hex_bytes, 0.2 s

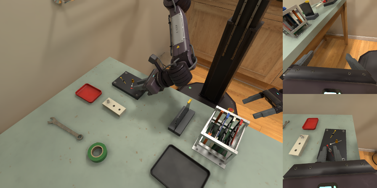R -26 523 492, -71 61 34, 43 0 90, 22. L 456 598 419, -85 52 -6, 17 39 91, 110. Camera 1381, -2 76 65, 100 2 0

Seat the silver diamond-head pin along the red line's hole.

86E80271D8588017B5705800800800800800800000
